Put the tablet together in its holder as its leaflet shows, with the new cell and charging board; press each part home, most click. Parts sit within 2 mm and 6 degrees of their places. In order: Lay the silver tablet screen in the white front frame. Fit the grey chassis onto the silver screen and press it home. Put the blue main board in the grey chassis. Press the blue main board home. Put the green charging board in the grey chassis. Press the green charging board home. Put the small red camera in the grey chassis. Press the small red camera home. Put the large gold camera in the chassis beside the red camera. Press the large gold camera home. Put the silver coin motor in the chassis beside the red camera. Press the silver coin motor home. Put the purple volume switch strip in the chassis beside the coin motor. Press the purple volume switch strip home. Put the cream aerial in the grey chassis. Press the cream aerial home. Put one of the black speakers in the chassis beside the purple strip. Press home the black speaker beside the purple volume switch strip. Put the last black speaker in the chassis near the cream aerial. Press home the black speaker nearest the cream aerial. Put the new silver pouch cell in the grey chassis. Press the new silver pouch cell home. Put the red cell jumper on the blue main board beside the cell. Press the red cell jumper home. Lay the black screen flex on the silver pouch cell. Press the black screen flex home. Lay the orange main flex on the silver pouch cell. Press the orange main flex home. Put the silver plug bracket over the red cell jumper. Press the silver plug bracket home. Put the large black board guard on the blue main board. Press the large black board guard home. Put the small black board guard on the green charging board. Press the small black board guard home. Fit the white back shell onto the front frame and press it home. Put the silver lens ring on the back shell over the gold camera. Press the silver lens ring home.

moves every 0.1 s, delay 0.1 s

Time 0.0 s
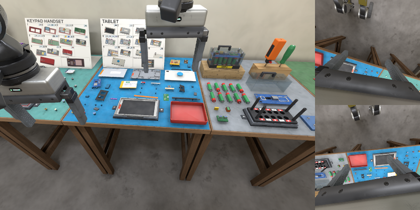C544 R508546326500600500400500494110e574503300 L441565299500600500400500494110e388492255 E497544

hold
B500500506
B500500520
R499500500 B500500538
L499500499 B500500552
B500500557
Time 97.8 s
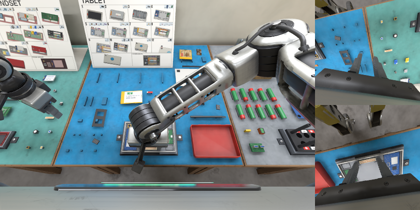C558 R494624282500600502400500500054e556542307 L413605304500600500409500541032e372529248 E500558

hold
hold
R500501500
R500503500498499500500
R500504500
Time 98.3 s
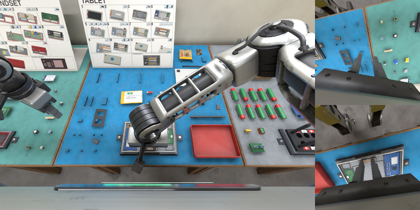C558 R494625282500600501400500499020e556543307 L413605304500600500409500541032e372529248 E500558

R500504500499500500500
R500503500
hold
L500500500
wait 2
R500499500 L511505494
R501494500 L524512487
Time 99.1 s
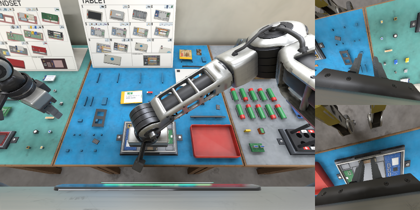C558 R494625282500600500400500499020e556543307 L413605304500600500409500540032e372529248 E500558

R503484501500502500500 L538519479e503504516
R508476504500505500512 L547523474
R523477513500515500500 L547522474
R539482522500525500500 L542520476
R548487527500531500500 L530514483
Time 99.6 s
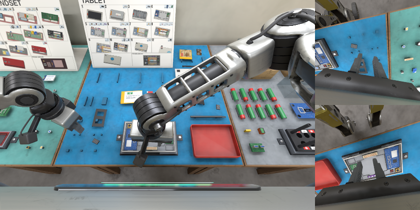C558 R501616286500600500401500515032e569536307 L435615292500600500409500541032e376535261 E500558

R551491528500533500500 L519509490
R552492529500533499500 L509505495
R552493529500533499500e551488476 L504502497
R551493529500533500500e546488473
R551493528500533500500
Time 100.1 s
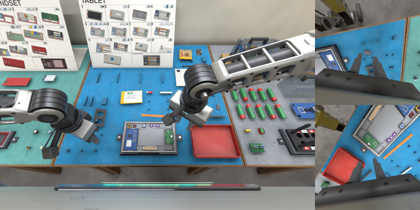C558 R528611301500600500428500569032e598530295 L442619287500600500409500541032e379538265 E500558

R552493529500533499500
R552493529500533499500
R552492529501533499500
R551492528501532499500
R545494525500529500500
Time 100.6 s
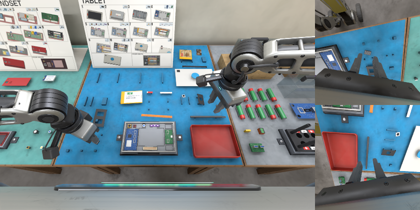C558 R556607317500600500482500598032e615528280 L442619287500600500409500541032e379538265 E500558

R538495521500525500500
R528496515500518500500
R518497510500511499500
R508499505500505499500
R502500502
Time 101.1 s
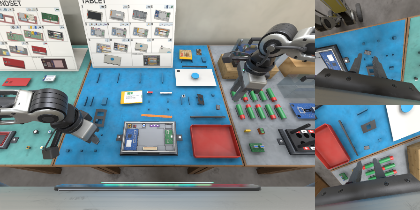C558 R572604326500600500518500598032e618527275 L442619288500600500409500541032e378538265 E500558

Re500497501
hold
hold
R500500500500500500500 L499509500500501500500
L499518500
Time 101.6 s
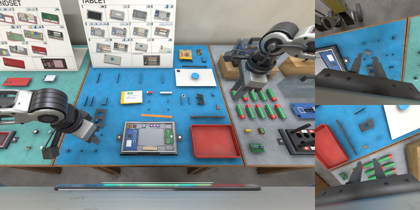C558 R572604326500600500518500598032e618526275 L442619288500600500409500541032e379538265 E500558

L500520499
L500517500
L500513500
L500508500
L500504500
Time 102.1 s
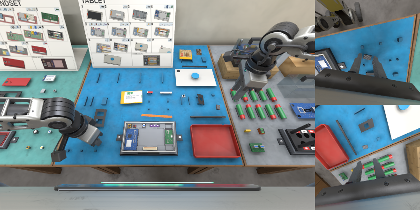C558 R572604326500600500518500598032e618526275 L442628287500600500409500541032e380542267 E500558

L500502500
L500501500
hold
L500500500500501500488
hold
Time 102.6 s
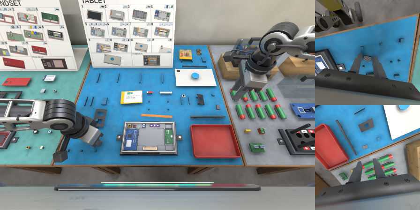C558 R572604326500600500518500598032e618526275 L442629287500600500409500542032e380542267 E500558

L500500500500500500500
hold
hold
L500500500500500500495
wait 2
L500497500
L500492500
L501484500e498491500
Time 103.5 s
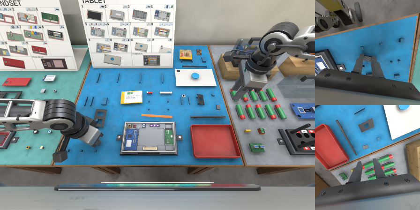C558 R572604326500600500518500598032e618526275 L442628287500600500409500542023e380541266 E500558

L505477501500499500500
L521477505500496500500
L538482508500493500500
L550490511499491500500
L556496512500490500500e544515547
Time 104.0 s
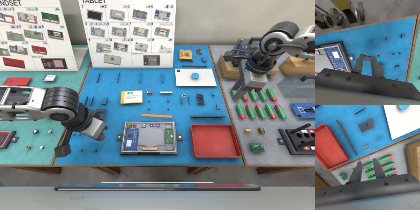C558 R572604326500600500518500598032e618526275 L453618290500600500406500535023e388542279 E500558

L558499511500490500500e549516543
L557500511500490499500e551514536
L557500511500490499500
L557499512501490499500
L556499511500490500500
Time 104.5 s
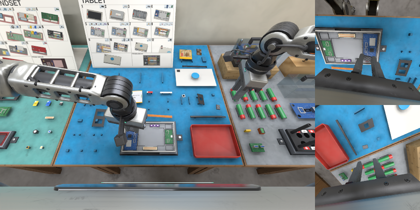C558 R572604326500600500518500598032e618526275 L484617296500600500401500517023e416550298 E500558

L555500511500490500500
L549502510501491499500e547506509
L539504508501493499500
L524507505500496499500
L511509503500498499500
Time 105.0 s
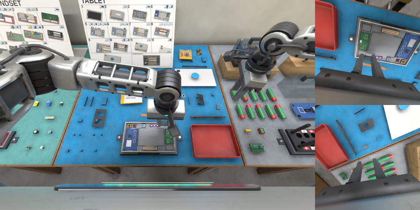C558 R572604326500600500518500598032e618526275 L509619302500600500400500501023e438554302 E500558

L504508501
L502504501
hold
L500500500
hold
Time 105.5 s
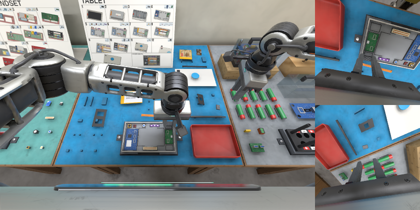C558 R572604326500600500518500598032e618526275 L511621302501600500400501500023e440555302 E500558

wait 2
L498504499500500495500
L498508498500500491500
L498508498500500493500
L500506500
L500504500
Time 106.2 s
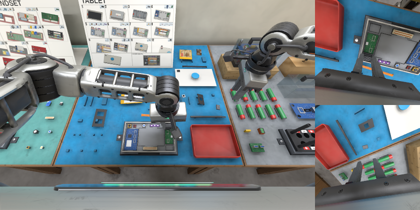C558 R572604326500600500518500598032e618526275 L511624302510600501400510500023e434558300 E500558

L500503500500500500510
L500502500500500500505
L500500500
L499498500
L499496500
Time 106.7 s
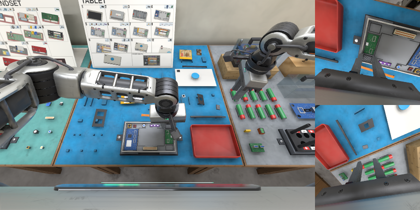C558 R572604326500600500518500598032e618526275 L511625302510600500400510500028e434558300 E500558

L500496500
hold
hold
hold
L500500500500500500472
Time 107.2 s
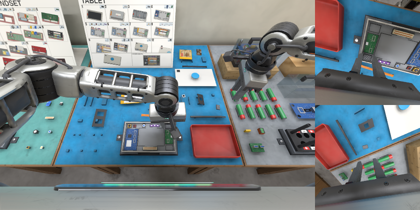C558 R572604326500600500518500598032e618526275 L511624302510600500400510500028e434557300 E500558

hold
hold
hold
L500502500500500503500
L500504500500500508500
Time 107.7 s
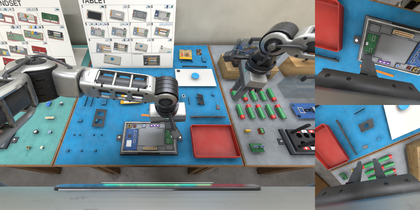C558 R572604326500600500518500598032e618526275 L511624302508600500400508500000e435557300 E500558

L501505500500500509500
L501504500
L499503500
hold
hold
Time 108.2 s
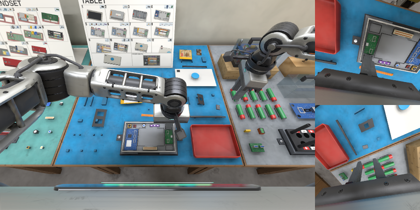C558 R572604326500600500518500598032e618526276 L511625302500600500400500500000e440557301 E500558

hold
R495510500 L499499500
R491519501 L499494500
R487526501 L498484501500501500500
R486528501 L492476503500503501540e492484506
R489523501 L476477509500510500540e476480505
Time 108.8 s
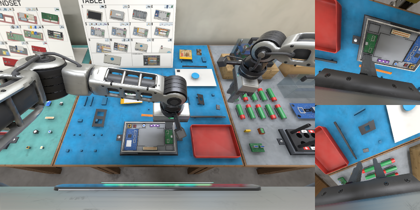C558 R568613326500600500518500598032e614531280 L510621302500600500400500501001e438554302 E500558

R493514501 L458481515499518500540
R496507500 L447487519499523500535
R498503500 L444492520500525500500
L444494520500525500500
R500500500 L444494521500525500500
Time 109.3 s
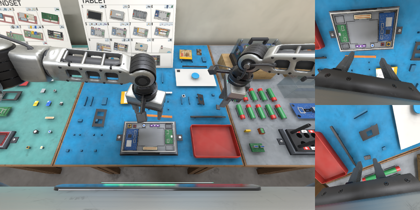C558 R565619327500600500518500598032e613533282 L485613310500600500407500537075e412544298 E500558

L443494521500525501500e458480480
L443494520500526501500
L443493520500526500500
L443494520500525500500
L443494521500525501500
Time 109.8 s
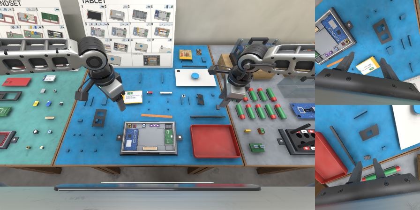C558 R565619327500600500518500598032e613533282 L454609321501600500434500575075e392536285 E500558

L444494521500526501500
L444493521500526500500
L444494520500525500500e486492483
L450495518501522500500e490493487
L459495515501519500500e494495492
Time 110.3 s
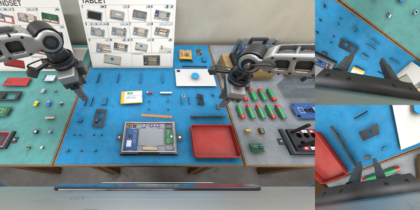C558 R565619327500600500518500598032e613532282 L424606332501600500474500597075e383532275 E500558

L470496510500514501500
L480498507500509501500
L490499504500505500500
hold
hold
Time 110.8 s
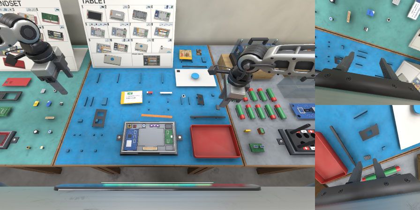C558 R565619327500600500518500598032e613533282 L412605336501600500493500600075e382531273 E500558

hold
R499509500
R499518500
R500520500
R500517500
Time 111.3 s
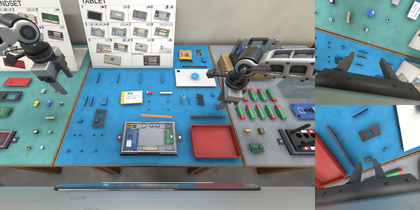C558 R565625327500600500518500598032e611535283 L412605336501600500493500600075e382531273 E500558

R499513500
R500509500
R500504500
R500502500
hold
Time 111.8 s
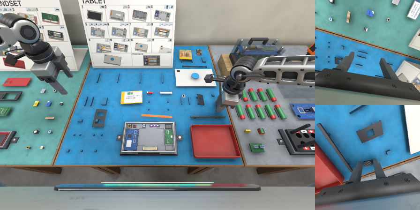C558 R565629327500600500518500598032e610537284 L412605336501600500493500600075e382531273 E500558

hold
R500500500500500500488
hold
hold
R500500500500500500495
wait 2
R500496500
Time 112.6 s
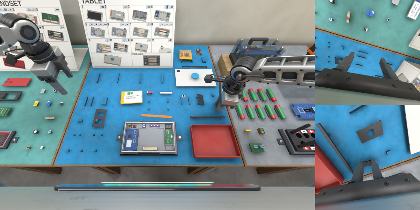C558 R565629327500600500518500598023e610538284 L412605336501600500493500600075e382531273 E500558

R500492500
R499483499
R495477496500503500500
R483477487500513500500e502488500
R469483475500523500500
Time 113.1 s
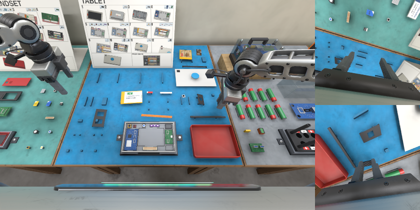C558 R562620324500600500526499597023e612533283 L412605336501600500493500600075e382531273 E500558

R460491468500529500500
R457497465499531500500
R456500465499532500500
R456500465500533500500
R456500465500533501500
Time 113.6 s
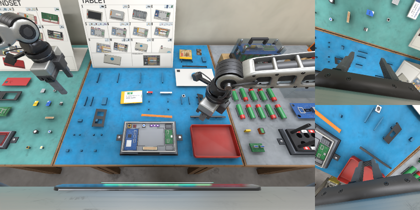C558 R539617306501600500574499568023e604537290 L412604336501600500493500600075e382531273 E500558

R456500465500533501500
R457501465500533500500e466519519
R458501465500532500500
R462502469500528500500
R469504475500524500500
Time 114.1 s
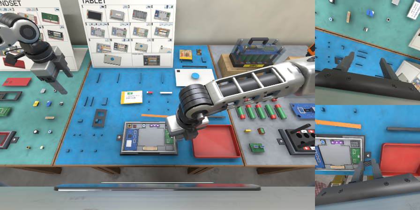C558 R517618287500600501599499517023e586549298 L412605336501600500493500600075e382531273 E500558

R480507485499516501500
R490509492499508501500
R497508497500503500500
R499504499
R499501500500501500500
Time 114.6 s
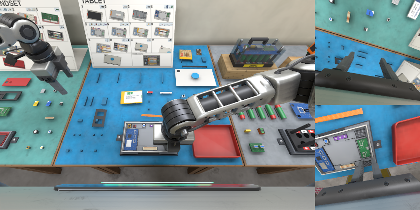C558 R511622283500600500600500501023e580554299 L412605336501600500493500600075e382531273 E500558

hold
hold
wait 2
R501504500500500494500
R500507500500500489500
R499507499500500492500
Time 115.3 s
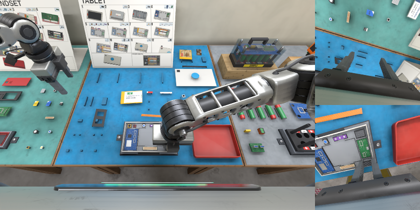C558 R511623283506600500600494500023e575555300 L412604336501600500493500600075e382531273 E500558

R500505499500500497500
R501504500
R500503500500500500510
R500501500500500500505
hold
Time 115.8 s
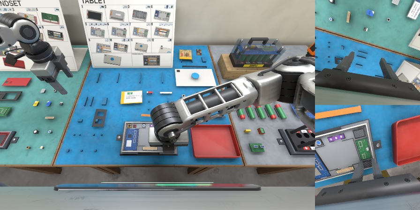C558 R511625283511599500599489500030e574556300 L412605336501600500493500600075e382531273 E500558

R500498500
R500496500
hold
R500498500
hold
